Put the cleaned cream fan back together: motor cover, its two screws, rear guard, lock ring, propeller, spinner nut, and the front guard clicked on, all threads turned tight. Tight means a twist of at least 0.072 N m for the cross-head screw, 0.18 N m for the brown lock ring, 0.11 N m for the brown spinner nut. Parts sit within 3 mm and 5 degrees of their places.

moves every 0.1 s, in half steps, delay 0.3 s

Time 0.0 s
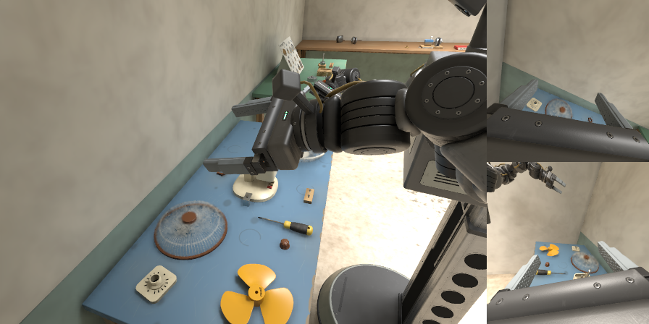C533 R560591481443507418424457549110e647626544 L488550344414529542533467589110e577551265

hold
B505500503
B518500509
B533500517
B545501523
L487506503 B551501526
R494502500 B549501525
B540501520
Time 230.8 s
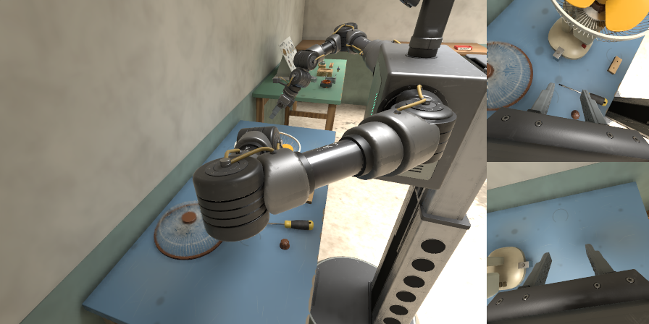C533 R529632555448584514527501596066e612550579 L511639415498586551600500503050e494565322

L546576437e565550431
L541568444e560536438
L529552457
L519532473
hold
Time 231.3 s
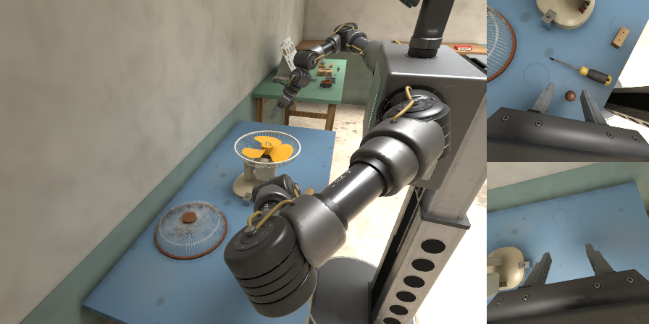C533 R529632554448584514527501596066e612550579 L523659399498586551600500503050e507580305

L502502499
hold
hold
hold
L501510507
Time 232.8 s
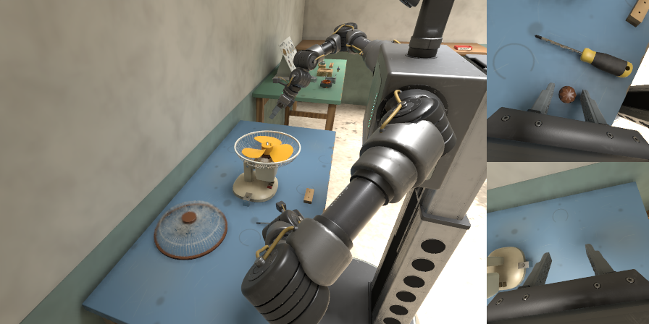C533 R529632555448584514527501596066e612550579 L527680400498586551600500503050e511595307

hold
hold
L500500500500500500468
hold
hold
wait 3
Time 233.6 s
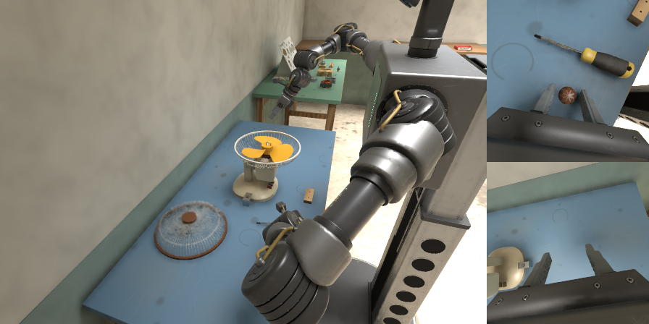C533 R529632555448584514527501596066e612550579 L527681400498586551600500503032e511595307

hold
hold
L500482500
L498460501
L490434513500498500500e474460509
L480418525500496500500e458450525
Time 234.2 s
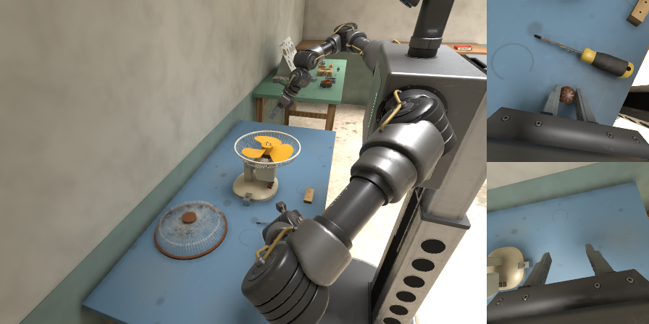C533 R529632555448584514527501596066e612550579 L527680400498586551600500503027e511595307

L466414543500492500500e442442550
L453414556499488498500e434438570
L448414563497486500500e430430587
L450414561497486500500e438422587
L454412560498486501500e447414585
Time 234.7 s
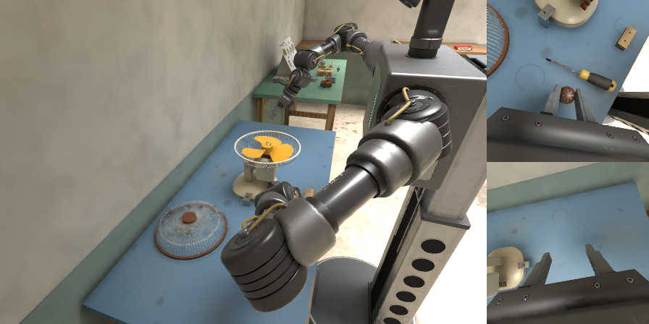C533 R529632554448584514527500596066e612550579 L522662406496586551600500507027e503585311

L461410559500486500500e460406582
L470406557500486500500
L479402555500486500500
L487404556500486500500
L494412561500486500500
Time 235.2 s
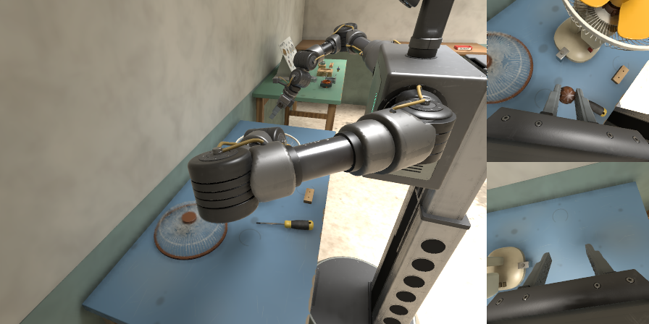C533 R529632555448584514527500596066e612550579 L510639422490586550598500519027e489565333

L503432571500488500500
L511452583501490502500e503436608
L518476598503492500500e507456618
L522490608502492499500e513478631
L524498611500494500500e517488628
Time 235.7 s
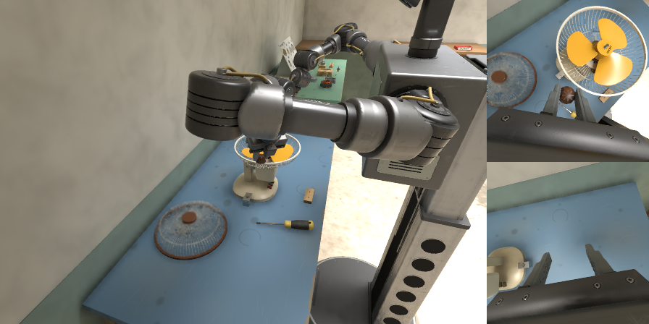C533 R529632554448584514527500596066e612550579 L508617438484586548595501531027e486540354

L524500611501494502500
L523506604501494502500
L520512588
L512524553
L503532519
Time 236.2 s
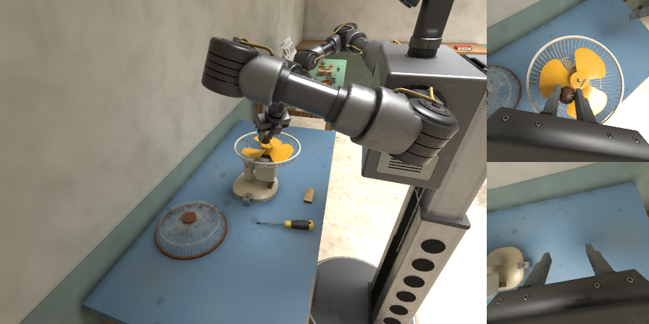C533 R529632555448584514527501596066e612550579 L514616466481586547593501537027e491534387

L499522498
L499508496
hold
hold
L500500500500498500500
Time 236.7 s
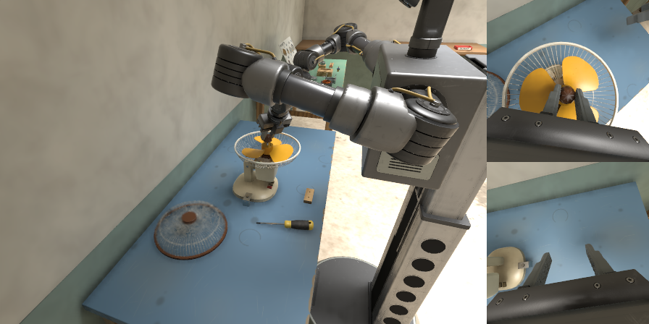C533 R529632555448584514527500596066e612550579 L516621476480586547593501538027e494539400

hold
hold
L500500500
hold
hold
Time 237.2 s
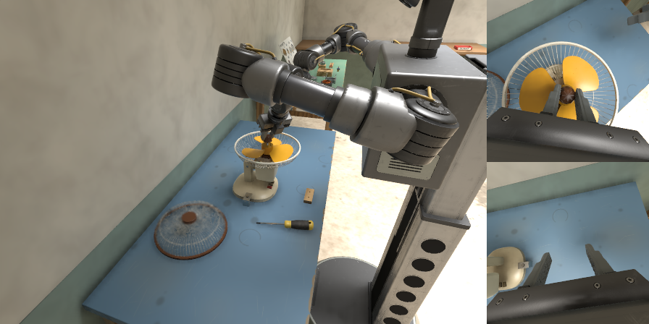C533 R529632555448584514527501596066e612550579 L516621476480586547592501538027e494539400

L502502499
L500506497
L500512497
L500514500
L500514500
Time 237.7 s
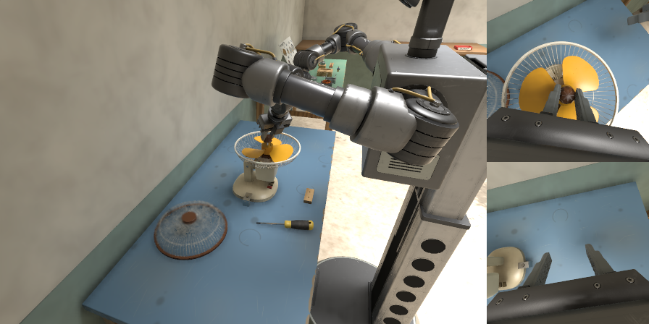C533 R529632555448584514527501596066e612550579 L516621476480586547592501538027e494539400

L500512500
hold
hold
L503504500500500500515
hold
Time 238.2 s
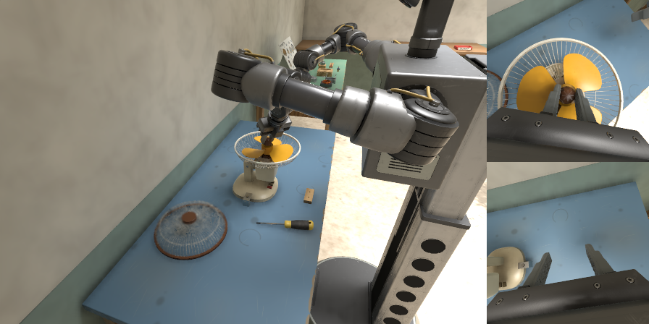C533 R529632555448584514527501596066e612550579 L516624476480586547592501538027e493542400

L503504500
hold
L499500498492500497500
L500502497479500491500
L500502497470502486500
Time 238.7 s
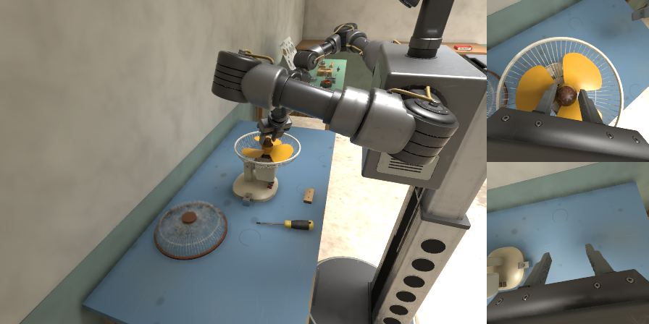C533 R529632555448584514527501596066e612550579 L517625476480586547592501538042e493542400

L502502496466500485500
L502500496464500486500
L502500496465500487500
L502500496466500485500
L502500496466500485500
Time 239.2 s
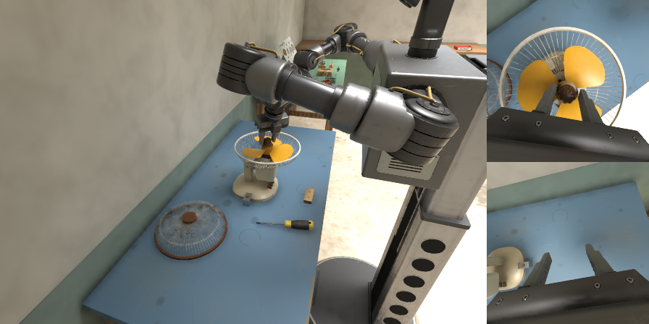C533 R529632555448584514527501596066e612550579 L517625475490596524593500538042e497538407

L502500496474476488500e535480544
L502500499486434493500e521486524
L502498499497404497500e507496508
L500500497500392500500e499502498
L497500497501390502500e500500500
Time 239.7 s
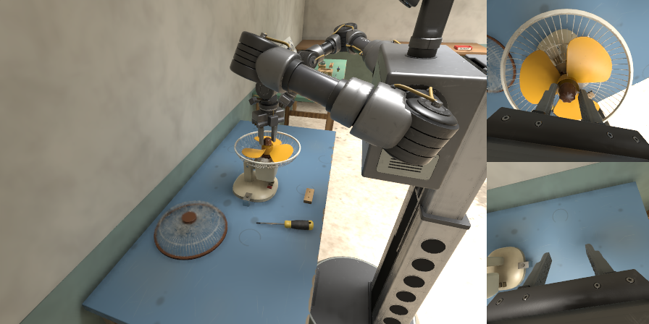C533 R529632555448584514527501596066e612550579 L517625474499600500587500549042e504536417

L498500501501390502500e501498502
L501500502500392500500
L501500502500392500500e501500502
L499500498500390500500e501500502
L500498497500390500500e503492500
